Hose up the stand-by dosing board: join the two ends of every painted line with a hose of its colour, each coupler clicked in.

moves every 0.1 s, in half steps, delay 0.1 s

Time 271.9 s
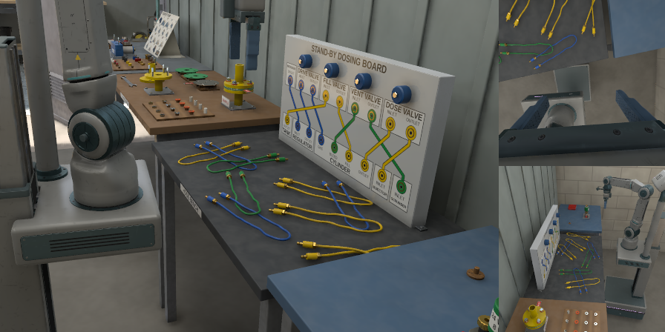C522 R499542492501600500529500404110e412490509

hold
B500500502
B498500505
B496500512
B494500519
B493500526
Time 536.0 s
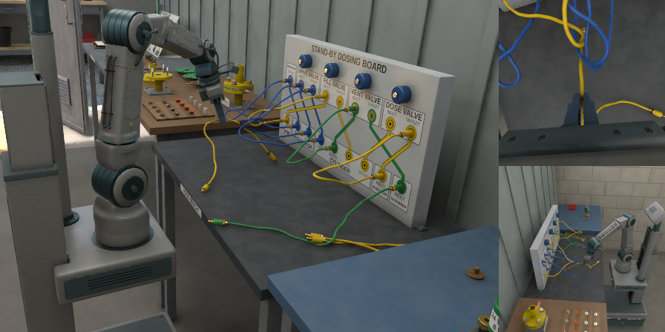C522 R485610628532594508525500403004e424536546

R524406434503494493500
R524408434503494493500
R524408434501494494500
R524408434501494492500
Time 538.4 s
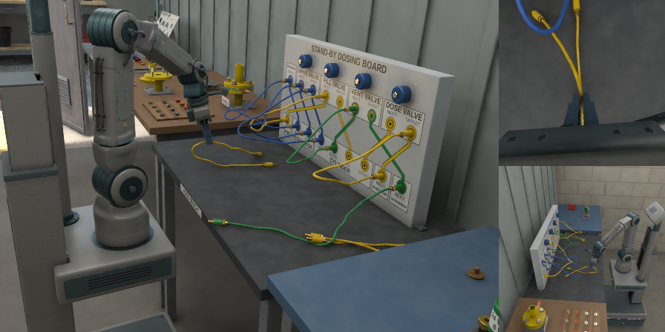C522 R473631618525597504519500402004e422536545

R481580520499504506500
R486574515499504506500
R491548508
R496520503
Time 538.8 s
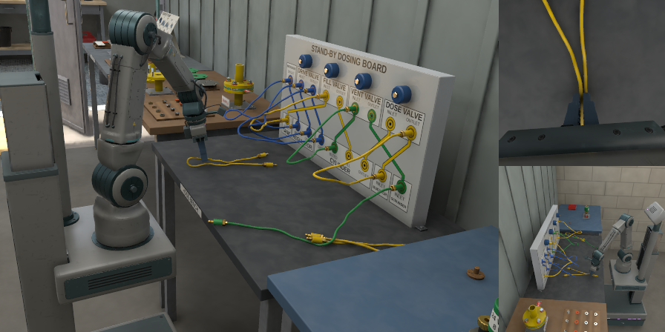C522 R469647622520598503515500401004e432537555

hold
R500498498500500502500
hold
hold
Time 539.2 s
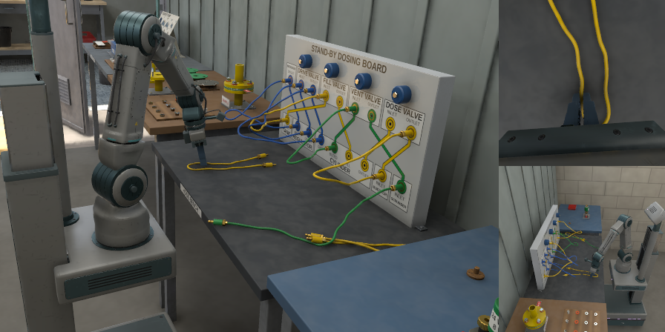C522 R469650623520598503515500401004e433538556

R500500500
hold
hold
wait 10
R500500500500500500540
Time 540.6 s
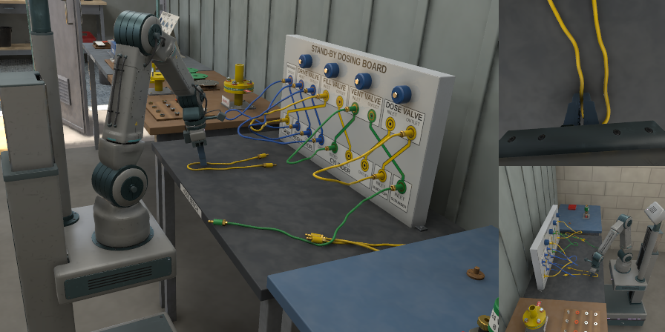C522 R469650622519598503515500401004e433538556

R500500500500500500540
R500500500500500500530
hold
hold
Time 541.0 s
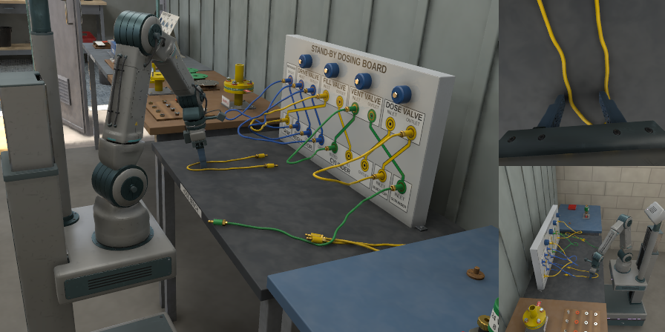C522 R469650622519598503515500401056e433538556

hold
R500480500
R500446500
R506416497502500498496
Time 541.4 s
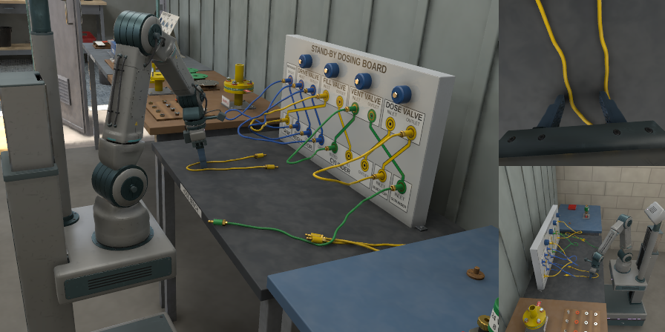C522 R469649622519598503515500401056e432538556

R517408491501498494500
R538434477502494487488
R565478457504490479500
R591512453505488471493
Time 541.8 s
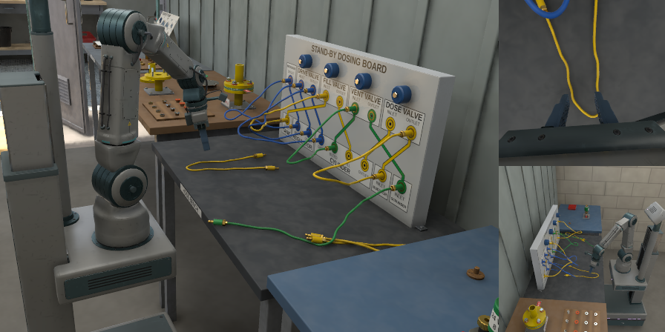C522 R472633620523597504517500401040e425536547

R603526465506486466500
R608524490508484466496
R605520509510484466500
R604516523510486468500
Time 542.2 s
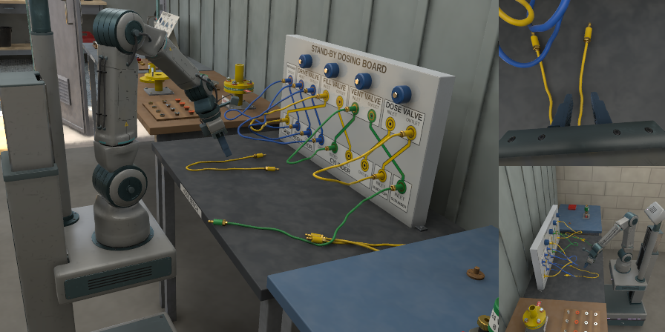C522 R492636614542590511526500403029e425536546

R598512535511486470500
R597508541509486472500
R592504544509488472500
R572502535508490478500
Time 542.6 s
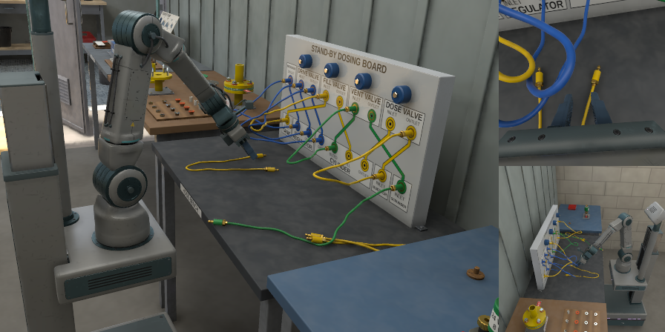C522 R512638619559578521535499406029e435537553

R537502522506494489500
hold
hold
hold
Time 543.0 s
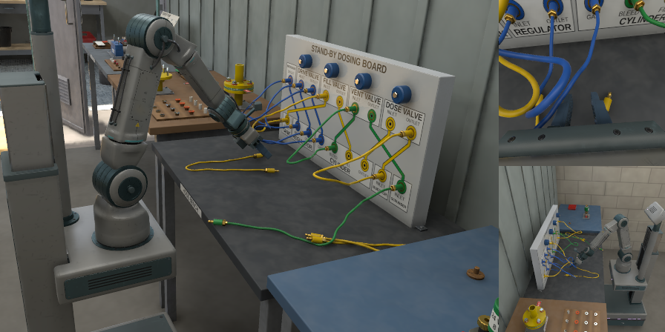C522 R521639624565571527539499408029e440539557

hold
hold
hold
hold
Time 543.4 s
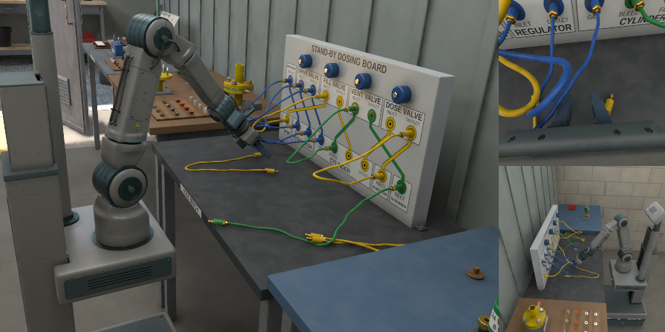C522 R521639624565571527539499408029e440539557

hold
hold
hold
hold
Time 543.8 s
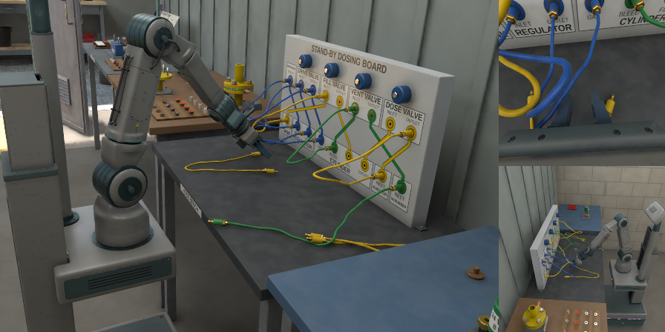C522 R521639624565571527539499408029e440539557

hold
hold
hold
hold
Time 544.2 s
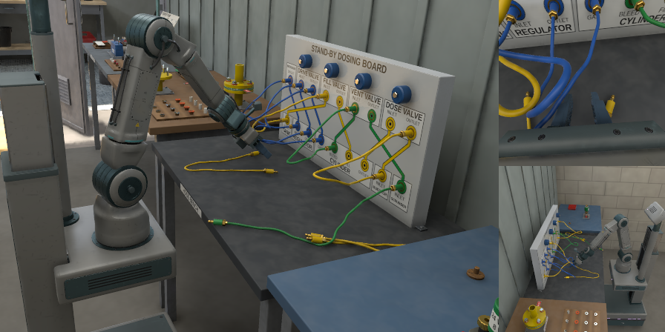C522 R521639624565571527539499408029e440539557

hold
hold
hold
hold
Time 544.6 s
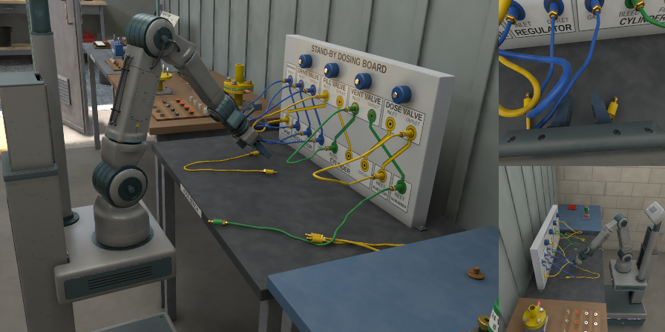C522 R521639624565571527539499408029e440539557

hold
hold
hold
hold
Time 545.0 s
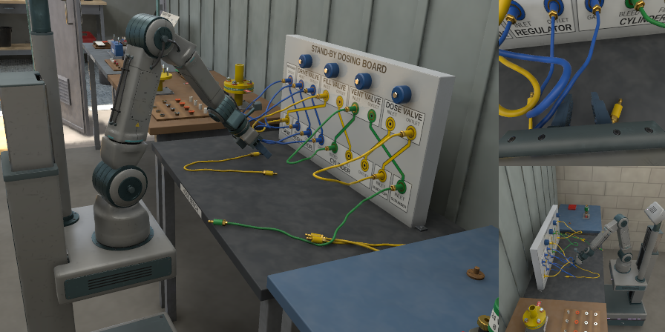C522 R521639624565571527539499408029e440539557

hold
hold
hold
hold
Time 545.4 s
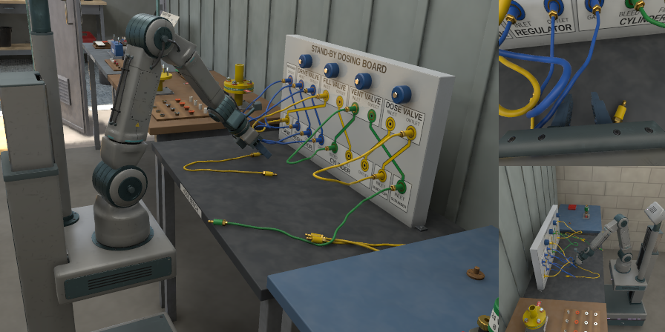C522 R521639624565571527539499408029e440539557

hold
hold
hold
hold
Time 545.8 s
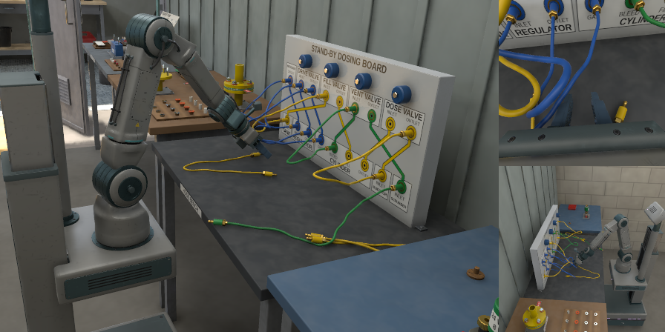C522 R521639624565571527539499408029e440539557

hold
hold
hold
hold
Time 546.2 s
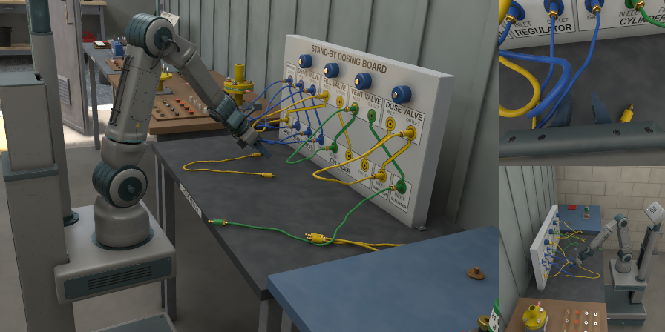C522 R521639624565571527539499408029e440539557

hold
hold
hold
hold
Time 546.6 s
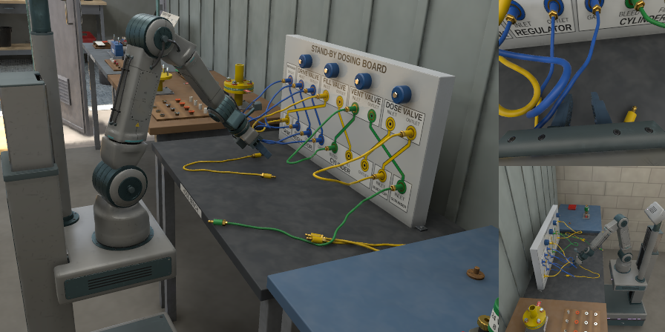C522 R521639624565571527539499408029e440539557

hold
hold
hold
hold
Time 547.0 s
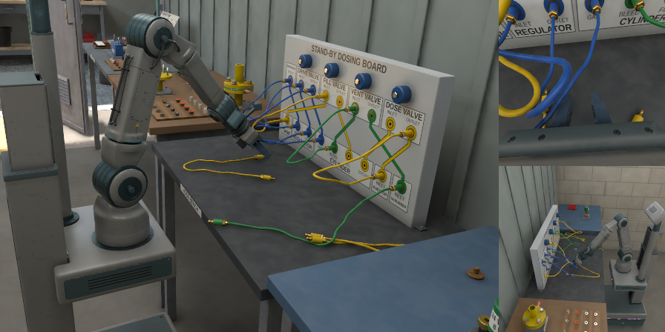C522 R521639624565571527539499408029e440539557

hold
hold
hold
hold
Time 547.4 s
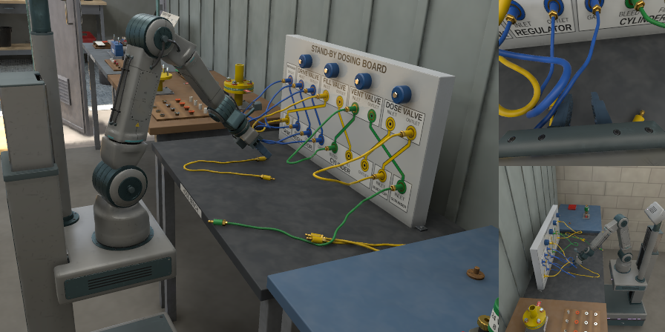C522 R521639624565571527539499408029e440539557

hold
hold
hold
R494498477500516500500
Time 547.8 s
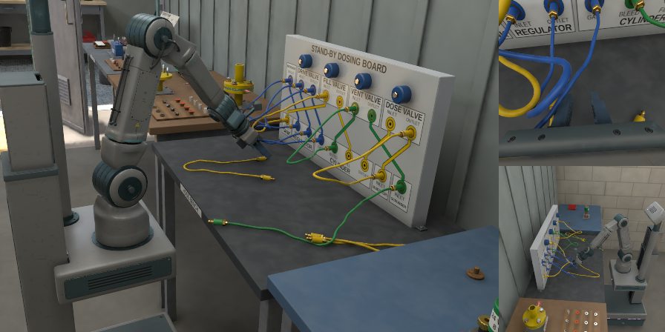C522 R521639624565571527539499408029e440539557

R487496454498532502497
R485496442499542504500
R489498443499542504500
R492500445499542504500
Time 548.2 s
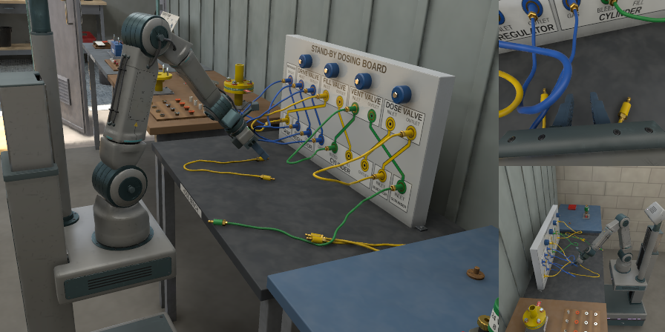C522 R519638617567572515523499403026e438538556

R494498446499540504500
R499500449501540506500
R505500452501542504500
R508502454501542504500
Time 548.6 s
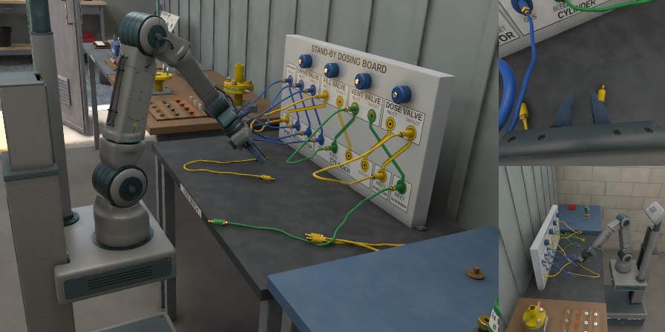C522 R518638605566575494491500400026e437538555

R508502458501538504500
R507500470500526502500
hold
hold
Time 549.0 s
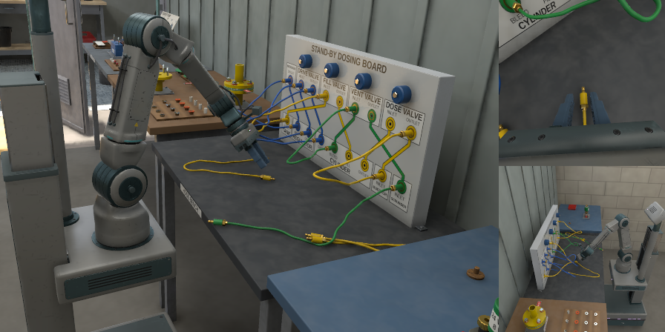C522 R519638598562576481470500405026e439539556

hold
R498522502500500500497
R498542502
R498550500
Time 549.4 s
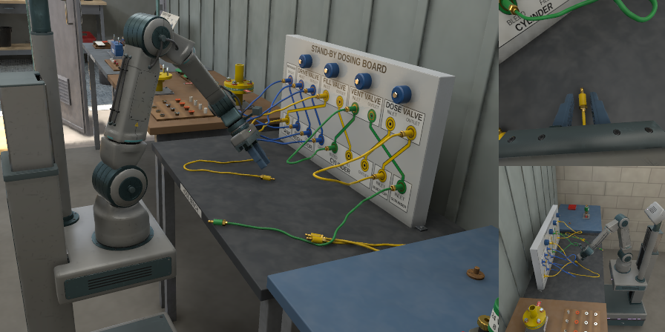C522 R519639598562576480469500405024e440539557

R500540500
R500526500
R500514500
hold
